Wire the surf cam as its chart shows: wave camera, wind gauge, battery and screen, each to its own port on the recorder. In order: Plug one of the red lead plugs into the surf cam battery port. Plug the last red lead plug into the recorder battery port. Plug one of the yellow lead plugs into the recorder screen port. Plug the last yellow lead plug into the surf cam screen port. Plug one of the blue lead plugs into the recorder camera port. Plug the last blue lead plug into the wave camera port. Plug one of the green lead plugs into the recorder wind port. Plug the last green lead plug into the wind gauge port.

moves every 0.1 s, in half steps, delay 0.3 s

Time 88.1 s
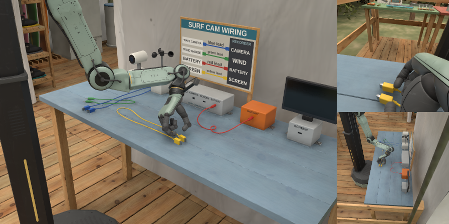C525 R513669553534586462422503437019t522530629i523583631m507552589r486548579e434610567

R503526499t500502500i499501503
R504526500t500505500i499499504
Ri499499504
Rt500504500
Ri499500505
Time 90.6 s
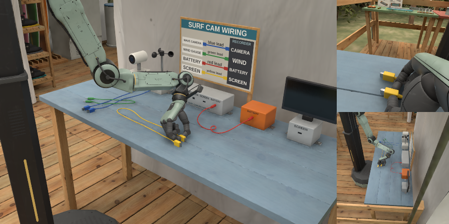C525 R514675552532586461422500437000t522543628i524570631m508552581r486549573e439609568

R504490506500494500500m500501498r500501497
R508490515500484500500
R516492526500474500500
R519496534500468500500
R520500537500464500500
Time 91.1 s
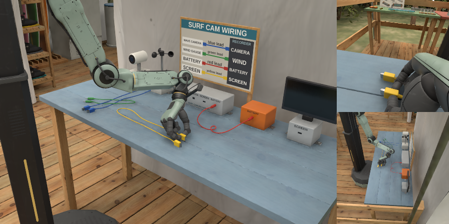C525 R515673553533586462424500435000t522543628i524570631m508553577r486550568e439609568

R517504533500466500500
R515506528500472500500
R510508516500482500500
R504510506t501508496i501492496r500501500
R501508503t500503499i500497499
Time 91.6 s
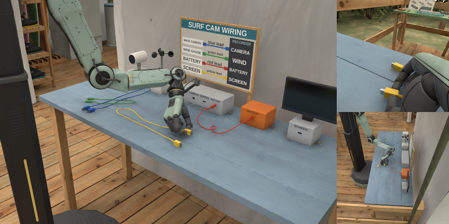C525 R520673562542587474447500415000t522543628i524570631m508553576r486551568e433610569

Rt500499500i500501500r500499500
Rr500499500
Rt500499500i500501500
Rt500499500i500501500
Rt500497500i499503500
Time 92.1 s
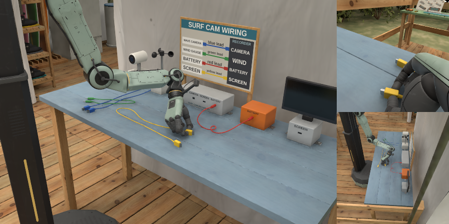C525 R521675564544587476452500412001t522542629i524571631m508553576r486551568e433611569

Rt500493501i499506499m500499504r500499503
Rt500495500m500500507r500499506
Ri500502500m500500507r500499509
Rm500500507r500499507
R500502500m500499506r500499505
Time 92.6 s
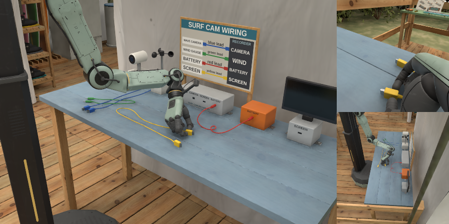C525 R521675564544587476452500412009t522536629i523576630m508553579r486550569e432611569

R500506500r500500503
Rm500500502
hold
hold
hold
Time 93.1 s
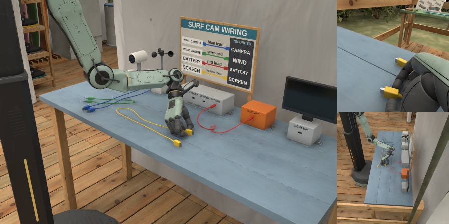C525 R521675564544587476452500412010t522535629i524577631m508552589r486548579e433611569

R500488500t501500500
R500476500
R500474500m500500501
R501476498503500499500t500502500i500498500
R501480494512500495500t499505500i500495500
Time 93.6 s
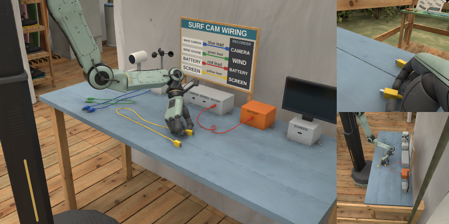C525 R521673564544587476452500412010t522535629i524577631m508552589r486549579e432611569

R500486491521498490500i500495500
R497494487523492489500t500503500i501496500
R497498487521488488500
R499504493512492490500t500501500i500499500
R500508500t500498500
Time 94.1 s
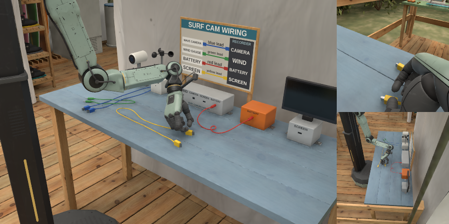C525 R522668563548587486454512412004t522540629i524572631m508552590r486549579e428612566

R502512501t500501499i500496498m500500498r500500499
R502514501500500500500t500501500i500500499m499500500r500500501
R502508505t500502500i500499500r500499500
R504500511i500502501m500500501r500500501
R506500514
